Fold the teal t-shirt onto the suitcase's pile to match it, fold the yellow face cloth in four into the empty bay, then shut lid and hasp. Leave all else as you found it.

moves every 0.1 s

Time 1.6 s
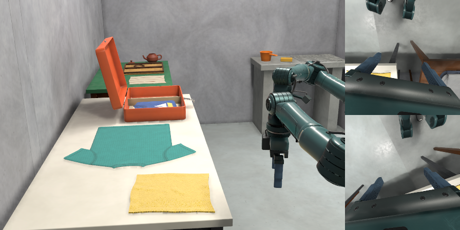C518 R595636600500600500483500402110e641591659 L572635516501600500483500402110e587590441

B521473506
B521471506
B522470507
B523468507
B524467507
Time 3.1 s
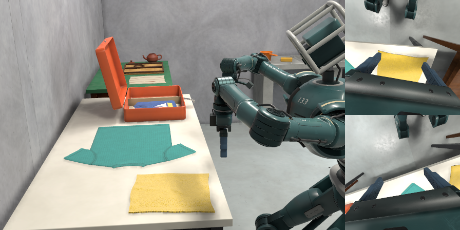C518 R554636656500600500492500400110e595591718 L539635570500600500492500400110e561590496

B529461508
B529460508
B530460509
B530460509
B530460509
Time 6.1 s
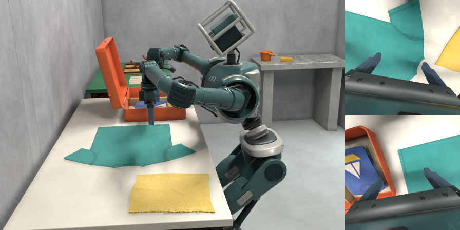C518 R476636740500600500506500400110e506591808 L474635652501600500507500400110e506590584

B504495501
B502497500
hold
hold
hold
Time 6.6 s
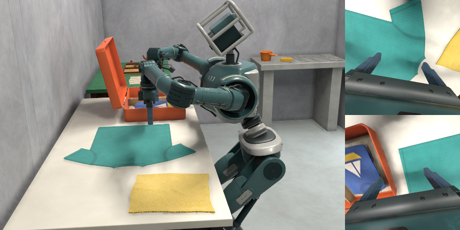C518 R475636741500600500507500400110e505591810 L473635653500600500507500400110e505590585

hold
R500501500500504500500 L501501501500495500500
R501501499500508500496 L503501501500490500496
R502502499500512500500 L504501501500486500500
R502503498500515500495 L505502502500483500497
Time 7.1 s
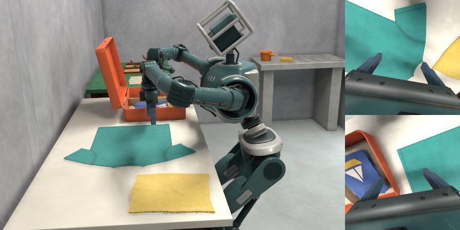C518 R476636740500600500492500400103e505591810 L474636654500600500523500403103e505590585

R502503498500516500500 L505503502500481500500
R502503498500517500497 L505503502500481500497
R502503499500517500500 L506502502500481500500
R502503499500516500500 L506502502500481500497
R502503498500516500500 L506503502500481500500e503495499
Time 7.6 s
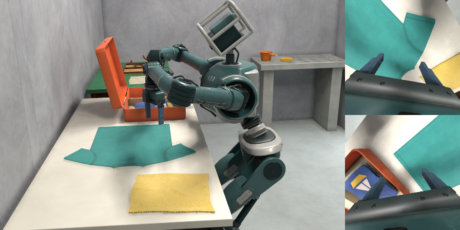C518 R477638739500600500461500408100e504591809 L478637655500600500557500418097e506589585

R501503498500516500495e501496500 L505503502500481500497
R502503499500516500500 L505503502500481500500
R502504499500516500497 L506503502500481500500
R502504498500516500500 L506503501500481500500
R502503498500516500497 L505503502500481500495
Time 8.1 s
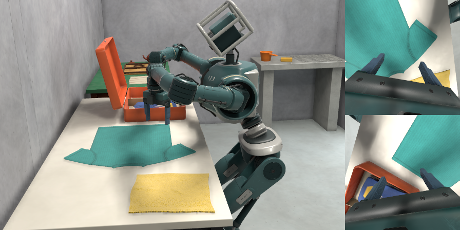C518 R478640738500600500434500425089e504590809 L481639656500600500583500444090e507587585

R502503499500517500500 L506503502500481500500
R502504499500517500497 L506503502500481500497
R502504499500516500500 L506503502501481500500
R502504498500516500497 L506504502500481500497
R502503498500516500500e501496500 L505504501500481500500e502494500
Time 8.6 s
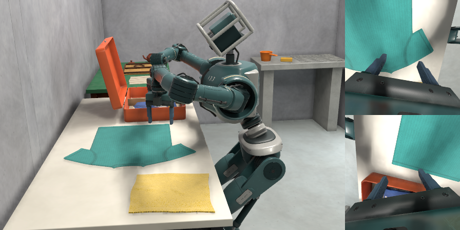C518 R479642738500600500414500449083e504590809 L484641657500600500598500478083e507586585

R502503499500516500500 L505503501500481500497
R502503499500516500500 L506503501500481500500
R502504499500516500495 L506504502500481500497
R502504499500516500500 L506504502500481500500
R503504499500517500497 L506503502500481500500
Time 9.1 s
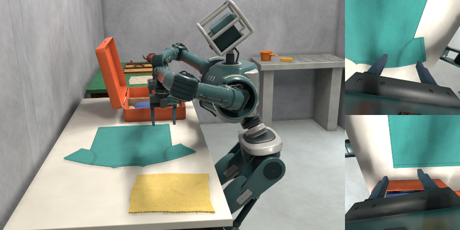C518 R480644737500600500402500478075e504589809 L487643658500600500599500515077e508584585

R503504499500517500500 L506503501500480500500
R502504499500516500500 L506504501500481500495
R502504498500516500500 L506504501500481499500
R502504498500516500495e501496499 L506504502500481498500e501495503
R502504499500516500500 L507504502499481497500
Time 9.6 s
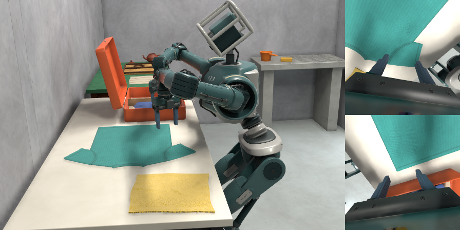C518 R481646736500600500401500510070e504589808 L491645658502600500586498550072e508583585

R502503499500516501500 L507504501499481497496
R502504499500516500500 L507504501499482498500
R503504499500516500496 L507504501499482498497
R503504499500516500500 L507504502500481498500
R502504499500515500497 L507505502500481498500
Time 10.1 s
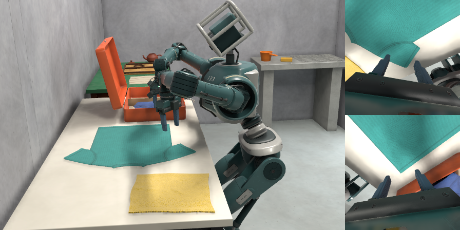C518 R483649736500600500409500540063e504589808 L495647659507600500562496578065e508582586

R502504499500516500500 L507505501499481497500
R502504499500516500500 L507505501499481497496
R503505499500516500500 L506505502500481498500e501497501
R503505499500516500496 L506505502500481498497e502496500
R503504499500516500500 L507505501499481498500
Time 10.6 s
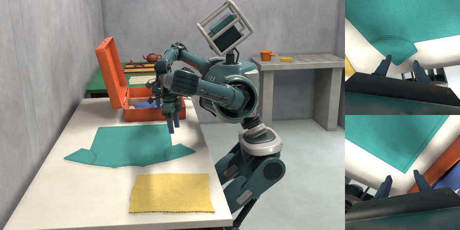C518 R484651735500600500426500567059e504589808 L498650660511599502529495595058e508581586

R502504499500516500497 L507504502499481497500
R502505499500516500500e500497499 L507504502500482497500
R503505499500516500500 L507505502500481498496
R503504499500516501500 L507506501499481498500
R502504499500516501496 L506506501499481498497
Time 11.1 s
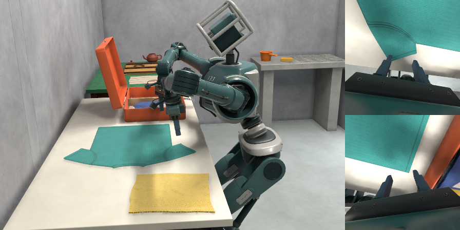C518 R486654735500600500450500586052e503588807 L502653660515599505493496600051e509581585

R502505499500516500500 L506505502499481498500
R503505499500516500500 L507505502500481497500
R503505499500516500500 L507506502500481497500e503497499
R502505499500516500496 L507506501499482498496
R502504500500515500500 L506505501499483498500
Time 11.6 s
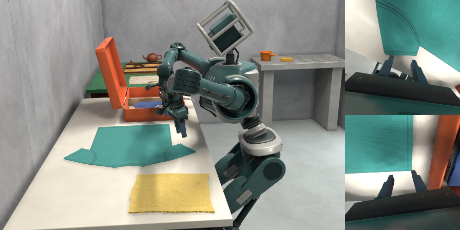C518 R487656734500600500479500598048e503589807 L506656661516598509458498591047e510580585

R502504499499513500500 L505504501500485498500
R502503499499510500500 L504503501500488498500
R502502500500507500500e500497499 L504503501500491499500
R501501500500504500500 L502502501500495499500
hold
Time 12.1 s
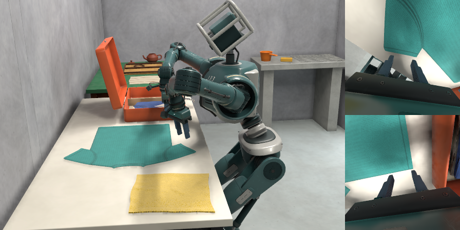C518 R488657734500600500493500600048e503588807 L508658662517598512443500582047e511580584

hold
R500500500
R500501500 L500501500
R499507500 L501506500
R499513500501500500500 L501512500
R499515501 L501515500499500501500
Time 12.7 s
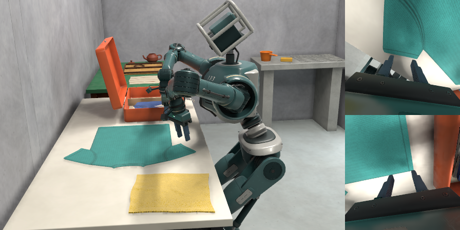C518 R488661734500600500493500600048e502589806 L508661662517598512443500582047e510581585

R499516501 L502516501
R499516500 L502515501
R499514500 L501514501
R499508500 L501508500
R500503500
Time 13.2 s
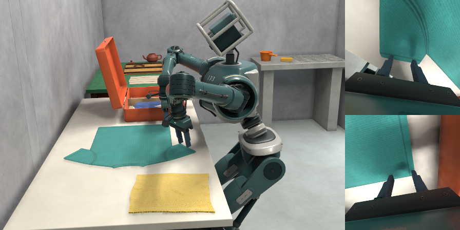C518 R487668734500600500493500600048e500593806 L509668662517598511443500582047e506584586

L500500500
hold
hold
R500501500 L500501500
R500502500 L500502500
R500503500 L501503500
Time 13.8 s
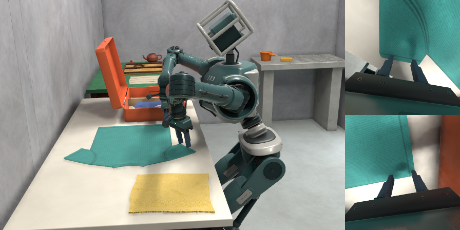C518 R487669734500600500493500600048e499593806 L509668662516598512443500582047e506584586

R500502500 L501503501
R500502500
R500503500 L500502500
R500503500 L500503500
R500502500
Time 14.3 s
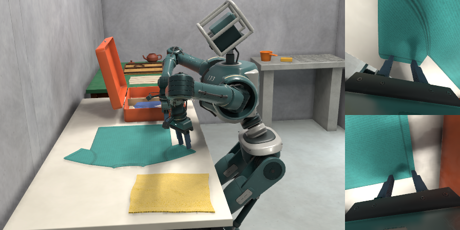C518 R487670734500600500493500600048e499594805 L509670662517598512443500582047e505585587

L500501500
hold
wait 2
R500501500 L499501499
R499502499 L498502498
R499502498 L498502499
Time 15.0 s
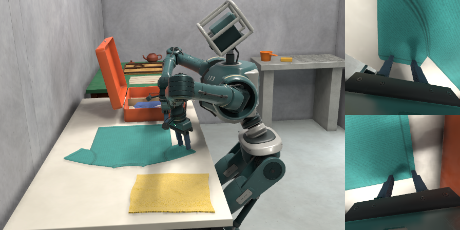C518 R487671734500600500493500600048e499594805 L509670662516598512443500582047e505585587

R500503499 L499502500
R500503500 L500502500
R500502500 L500502500
R500502500500500500497 L500503500
R500503500 L500503500
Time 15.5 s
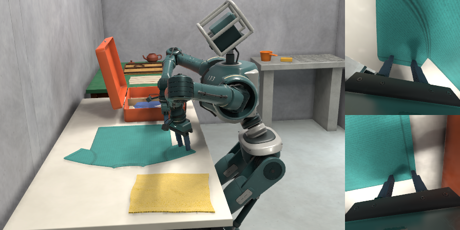C518 R487672734500600500493500600045e498595805 L508672662517598512443500582047e505586587

R500503500 L500502500500500500497
L501502501
L500503501
hold
L500502500
hold
L500502500500500500503
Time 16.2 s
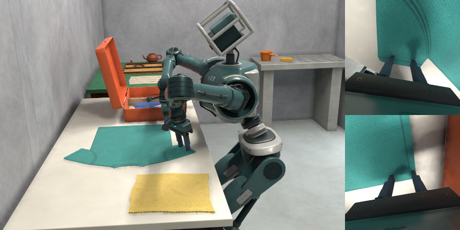C518 R487672734500600500493500600045e498595805 L509672662516598511443500582044e504586587

hold
hold
L500502500500500500497
hold
hold
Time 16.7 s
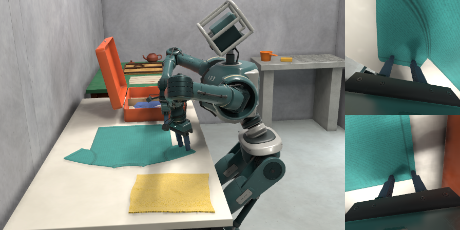C518 R487672734500600500493500600045e498595805 L509672662516598511443500582044e504586587

R500503500500500499495 L500502500500500499496
hold
R500502501
hold
R500502500500500500494 L500502500500500500493
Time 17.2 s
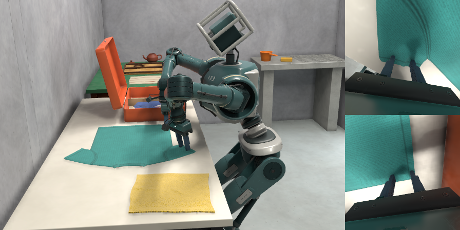C518 R487672734500600500493500600036e498595805 L509672662517598511443501582036e504586587

hold
R501503500
hold
R501502501500500500494 L500503500500500500494
hold
L501502499
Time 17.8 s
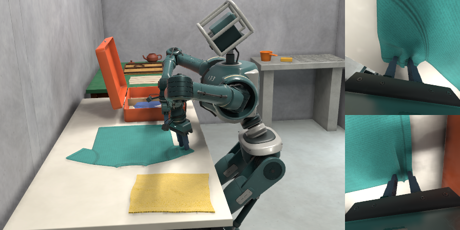C518 R487672734499600500493500600029e498595805 L508672662516598511443500582028e504586588

R500503500
R500503500501500499494 L500502500500500500494
hold
R500502501
L500503500
R500503501500500500494 L500503500500500499494
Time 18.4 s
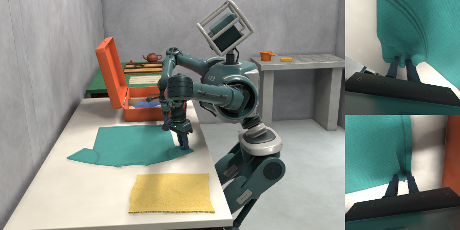C518 R487672733500600501493499600023e498595804 L509672662516598511443500582022e504586588

L500502500
L500502499500500500500
hold
R500502501500500499493 L500503500500500500494
hold
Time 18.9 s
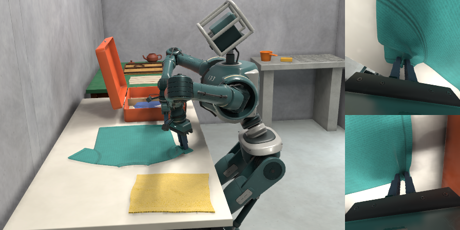C518 R487672734500600500493500600011e498595805 L509672662516598511443500582011e504586587

L500502500
R500503500
R500503500500500500497 L500502499500500500497
R500502501500500500497 L501502499500500500497
hold
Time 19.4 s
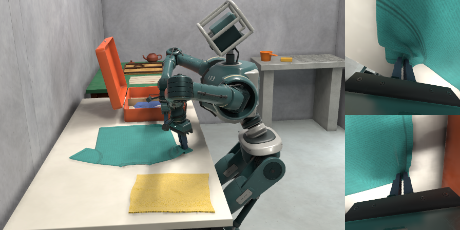C518 R487672734500600500493500600007e498595805 L509672662516598511443500582007e504586587

R500503501501500500497 L500503500
L500503500500500499495
hold
L501502499
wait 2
R501502500
L501503499
R500502501
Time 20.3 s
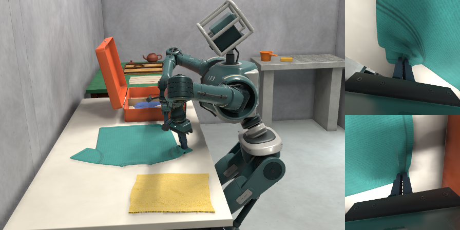C518 R487672733499600501493499600004e498595804 L508672662517598512443500582004e504586587

R500503501
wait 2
R500499501500500497500 L500496499500502499500
R500496501500500495500 L499489499501505498500
R498492500501500494500 L497481499501507497500
R497489500501500493500 L495477499501509497500
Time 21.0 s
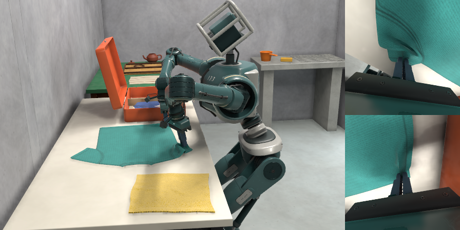C518 R487670734506600501493500600004e498594804 L508667662520597512449500586004e506585586

R496488500501500491500 L493476499502509497500
R495488499501499491500 L490476499502509496500
R493489499501499492500 L487478499501510496500
R492490499501500492500 L485479499502510497500
R492491499501500492500 L484481498502509497500
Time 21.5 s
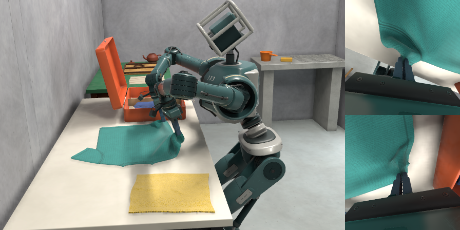C518 R483664733522598502492499600004e495593801 L501654662528595511465500594004e508583585

R491492499501499492500 L482483498502509497500
R490493499501499492500 L480485498501509497500
R489493499501500492500 L479486498501509497500
R488494499501500492500 L478488498502509497500
R488495498501500492500 L476490497502509497500
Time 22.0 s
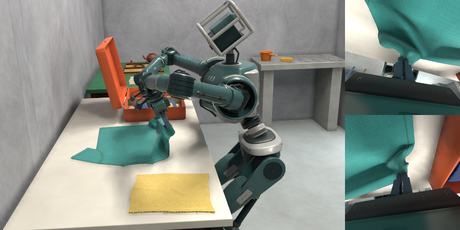C518 R478659733537593504491499600004e491593796 L490646661535593509482498598004e504584589

R488496498501499493500 L476493497501509497500
R487497499501499493500 L476495497501509497500e489500514
R487498499501500492500 L475496498501509497500
R488498498501500492500 L474497497502509498500
R487499498501499492500 L475500497502509498500
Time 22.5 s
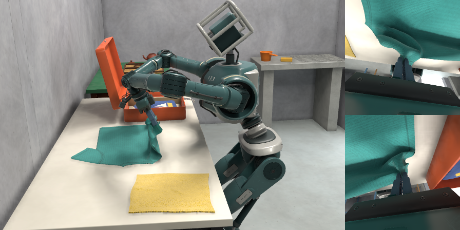C518 R471658732551586506490499599004e486595789 L476643660542591505498495600004e498585596

R487501499501499492500 L476503497501509497500
R489502499501500493500 L477505498501508497500
R490502499501500494500 L480505498501507498500
R492502499500500495500 L484505498501506499500
R494502499500500497500 L488505499501504499500
